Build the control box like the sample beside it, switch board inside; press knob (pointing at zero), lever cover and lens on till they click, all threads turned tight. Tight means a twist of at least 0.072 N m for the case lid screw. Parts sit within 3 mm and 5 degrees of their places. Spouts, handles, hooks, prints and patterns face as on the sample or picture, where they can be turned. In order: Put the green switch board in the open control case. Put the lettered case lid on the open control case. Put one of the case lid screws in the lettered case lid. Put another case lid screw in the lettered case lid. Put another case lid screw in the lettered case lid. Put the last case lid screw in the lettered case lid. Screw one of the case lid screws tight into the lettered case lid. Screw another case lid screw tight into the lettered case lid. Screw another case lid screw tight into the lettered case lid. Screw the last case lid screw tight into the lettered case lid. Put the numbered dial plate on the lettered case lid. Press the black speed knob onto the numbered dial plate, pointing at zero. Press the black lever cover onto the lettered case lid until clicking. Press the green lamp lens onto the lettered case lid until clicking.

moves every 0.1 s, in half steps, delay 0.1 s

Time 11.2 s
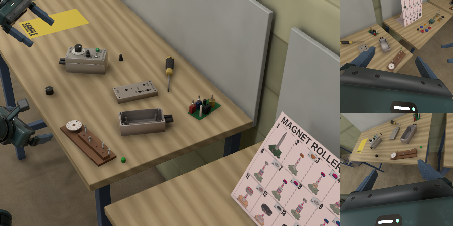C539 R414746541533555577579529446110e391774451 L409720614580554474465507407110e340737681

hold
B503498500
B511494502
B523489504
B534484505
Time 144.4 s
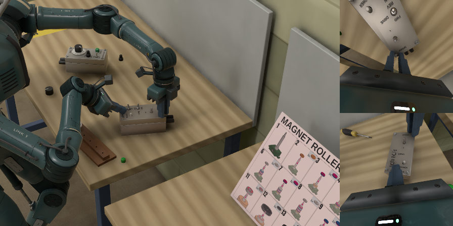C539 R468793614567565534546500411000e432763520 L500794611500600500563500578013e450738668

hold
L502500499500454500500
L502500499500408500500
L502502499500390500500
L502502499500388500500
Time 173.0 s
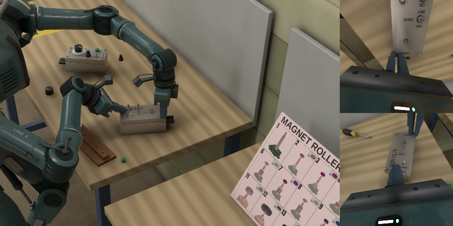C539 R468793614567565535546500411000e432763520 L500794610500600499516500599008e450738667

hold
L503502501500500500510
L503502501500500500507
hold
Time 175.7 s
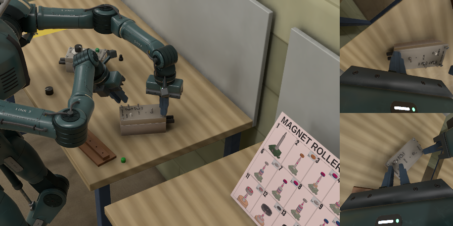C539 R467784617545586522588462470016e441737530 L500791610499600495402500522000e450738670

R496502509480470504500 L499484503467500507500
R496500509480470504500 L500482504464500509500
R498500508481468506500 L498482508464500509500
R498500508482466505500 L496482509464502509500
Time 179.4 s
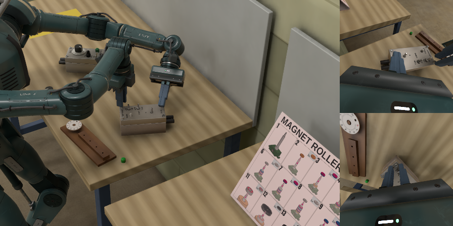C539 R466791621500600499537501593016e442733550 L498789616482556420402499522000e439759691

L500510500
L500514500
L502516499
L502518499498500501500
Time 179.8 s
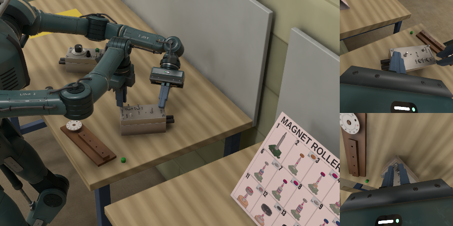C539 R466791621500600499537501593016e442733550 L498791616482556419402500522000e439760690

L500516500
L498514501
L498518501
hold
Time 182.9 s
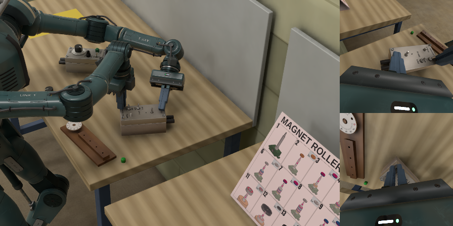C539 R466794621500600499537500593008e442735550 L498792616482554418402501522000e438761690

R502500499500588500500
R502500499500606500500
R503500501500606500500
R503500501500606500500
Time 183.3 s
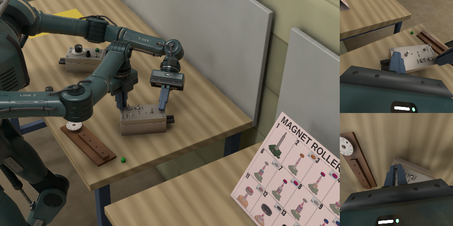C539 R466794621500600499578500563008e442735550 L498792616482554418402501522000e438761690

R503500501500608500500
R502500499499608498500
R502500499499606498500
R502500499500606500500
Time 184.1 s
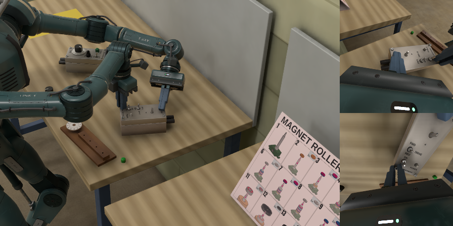C539 R466794621500600500562500421008e442735550 L498792616482554418402501522000e438761690

R502500499499606498500
R502500499500606500500
R503500501500606500500
R503500501500608500500
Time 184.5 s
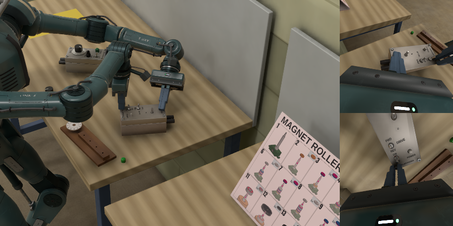C539 R466794621500600500487500401008e442736550 L498792616482554418402501522000e438761690

R503500501499608498500
R503500501499606498500
R502500499500606500500
R502500499500608500500
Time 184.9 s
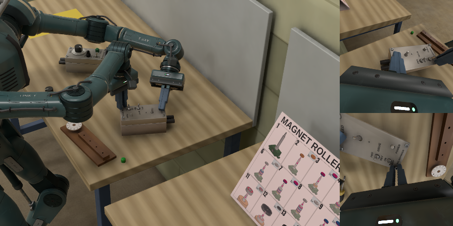C539 R466794621500600500415500448008e442736550 L498792616482554418402501522000e438761690

R502500499498600501505
R503500501498562501500
R503500501500524500500
hold
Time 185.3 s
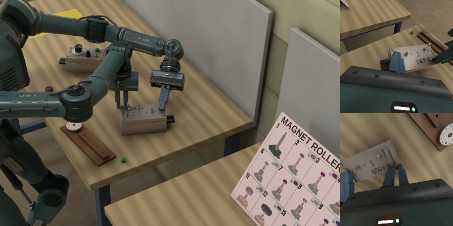C539 R466794620500600499400500502013e442736550 L498792616482554418402501522000e438761690

R500502500
hold
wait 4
R501504502
hold
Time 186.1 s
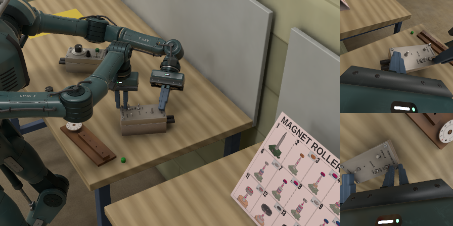C539 R466794621500600500400500504013e442736550 L498792616482554418402501522000e438761690

hold
R502500499
hold
R502500499500474500500
R503500501500430500500
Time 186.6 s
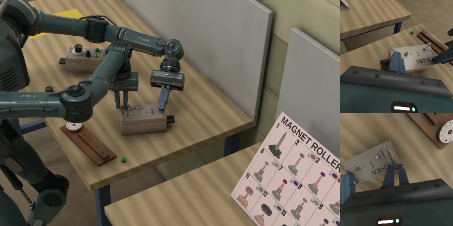C539 R466794621500600500400500502013e442736550 L498792616482554418402501522000e438761690

R503502501500400500500
R501502502501390502500
R500500500501388502500
R502500499500388500500
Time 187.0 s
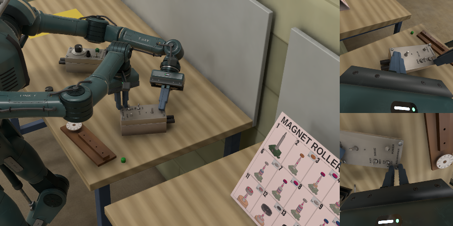C539 R466794621500600500418500443013e442736550 L498792616482554418402501522000e438761690

R502500499500386500500
R503502501500386500500
R503502501501388502500
R503502501501390502500
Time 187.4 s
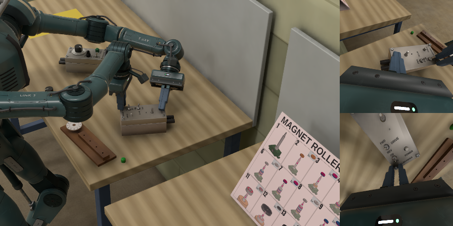C539 R466794621500600499488500401013e442735550 L498792616482554418402501522000e438761690

R500500500500388500500
R500500500500386500500
R503500501501388502500
R503502501501388502500
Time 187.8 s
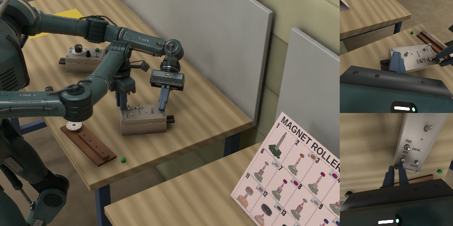C539 R466794621500600499565499424013e442735550 L498792616482554418402501522000e438761690

R500502500501388502500
R500502500500388500500
R502500499500388500500
R503500501501388502500
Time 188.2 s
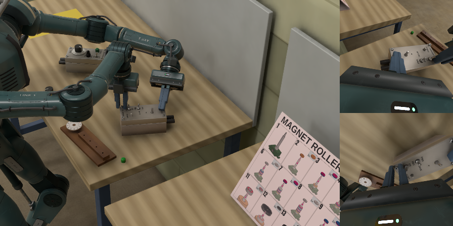C539 R466794621500600499600500497013e442735550 L498792616482554418402501522000e438761690

R503500501501388502500
R503502501501388502500
R502502499500388500500
R500500500500388500500
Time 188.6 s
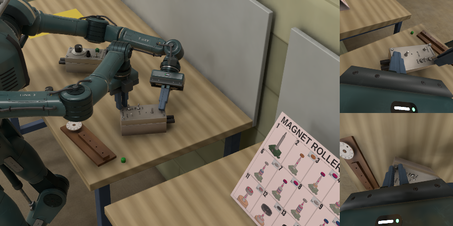C539 R466794621500600500570500572013e442735550 L498792616482554418402501522000e438761690

R500500500501388502500
R503500501501388502500
R503502501500388500500
R503502501500388500500
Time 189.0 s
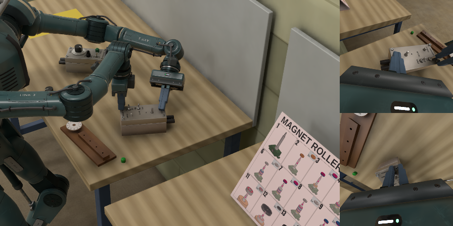C539 R466794620500600500484500599013e442735550 L498792616482554418402501522000e438761690

R502500499501388502500
R502500499501388502500
R502500499500412500500
R501502502500456500500
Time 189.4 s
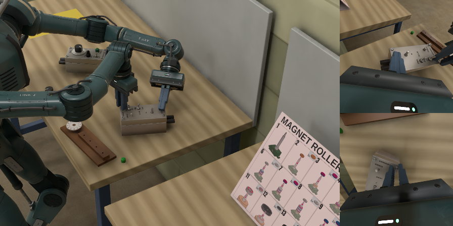C539 R466794620500600500422500563013e442735550 L498792616482554418402501522000e438761690

hold
hold
R502500499500500500496
hold
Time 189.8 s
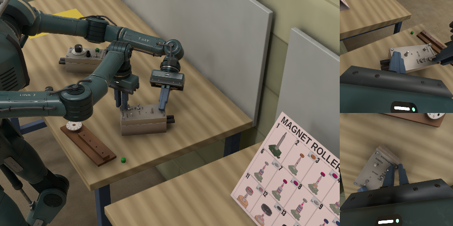C539 R466794621500600500411500546013e442735550 L498792616482554418402501522000e438761690

R503502501500502500497
hold
hold
hold
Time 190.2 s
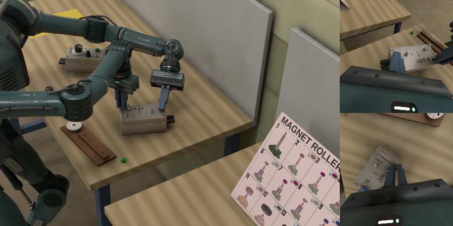C539 R466794621500600500412500547008e442735550 L498792616482554418402501522000e438761690

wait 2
R502502499500546500500
R502502499500592500500
R502502499498610501500
R502502499498612501500
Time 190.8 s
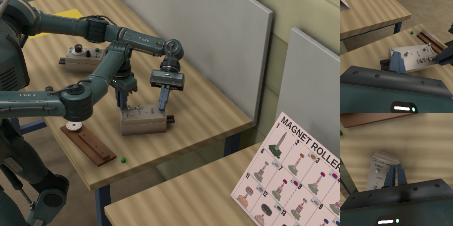C539 R466794621500600500439500580008e442735549 L498792616482554418402501522000e438761690

R502502499499612498500
R502502499499612498500
R502502499500612500500
R503502501500612500500
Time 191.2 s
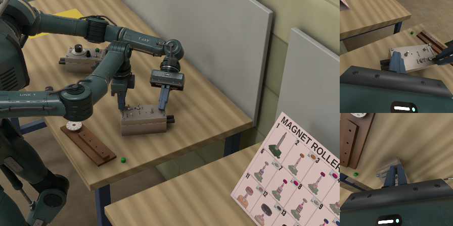C539 R466794620500600500528500596008e442735550 L498792616482554418402501522000e438761690

R503502501498612501500
R503502501498612501500
R502502499499612498500
R502502499499612498500
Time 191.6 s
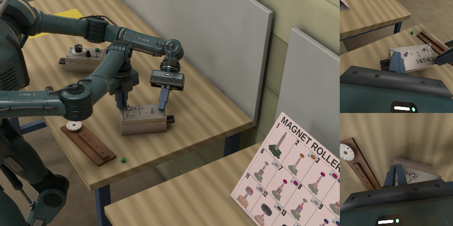C539 R466794621500600499590500544008e442734550 L498792616482554418402501522000e438761690

R502502499500612500500
R503502501500612500500
R503502501499612498500e499510498
R503502501499612498500
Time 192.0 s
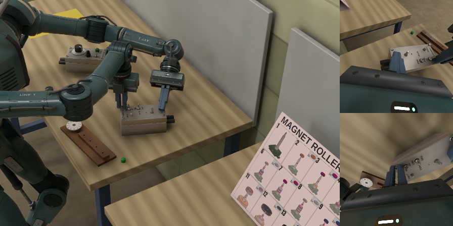C539 R466794620500600500596500473008e442735550 L498792616482554418402501522000e438761690

R503502501500612500500
R502502499500612500500
R502502499500612500500
R502502499500612500500
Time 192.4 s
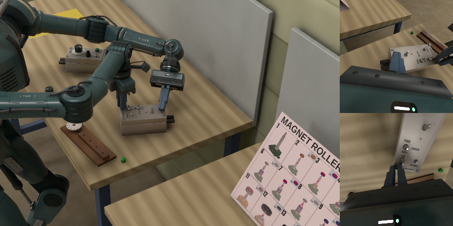C539 R466794620500600500545500410008e442736550 L498792616482554418402501522000e438761690

R503502501498612501500
R503502501497612499500
R503502501499612498500
R502502499499612498500
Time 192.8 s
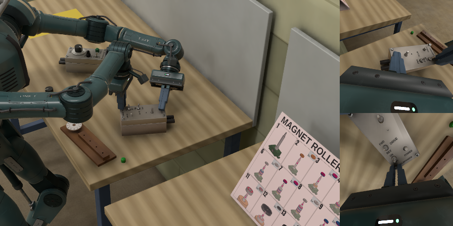C539 R466794620500600499464499407008e442736550 L498792616482554418402501522000e438761690

R502502499500612500500
R501502502500612500500
R501502502500612500500
R503502501500604500505
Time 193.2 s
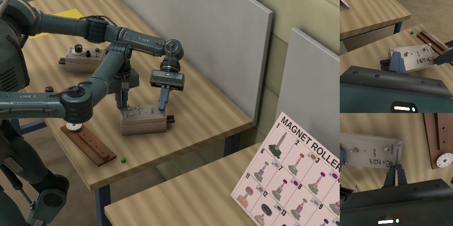C539 R466794620500600500403500474008e442736550 L498792616482554418402501522000e438761690

R503500501500566500500
R503500501500526500500
hold
R500502500
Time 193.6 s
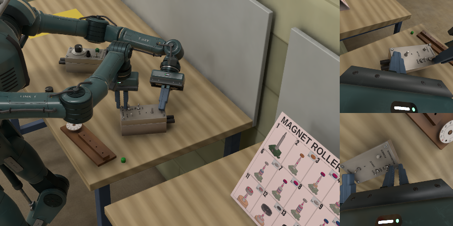C539 R466794620500600500400500504013e442736550 L498792616482554418402501522000e438761690

hold
hold
hold
R503500501500454500500
R503500501500406500500
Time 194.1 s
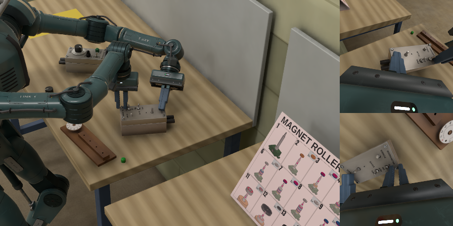C539 R466794620500600500400500500013e442736550 L498792616482554418402501522000e438761690

R503502501501388502500
R500502500501388502500
R500502500500388500500
R502500499500388500500
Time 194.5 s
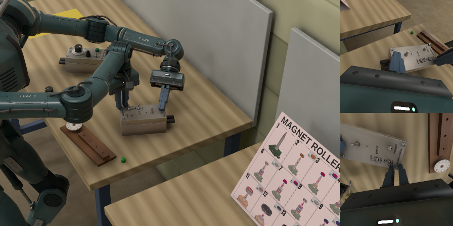C539 R466794621500600500425500434013e442736550 L498792616482554418402501522000e438761690

R502502499500388500500
R503502501500388500500
R503502501500388500500
R503500501501388502500
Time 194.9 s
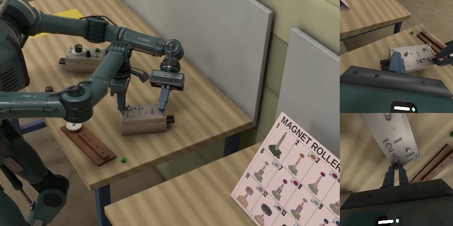C539 R466794620500600500498500400013e442736550 L498792616482554418402501522000e438761690

R500500500501388502500
R502502499500388500500
R502502499500388500500
R503502501500388500500
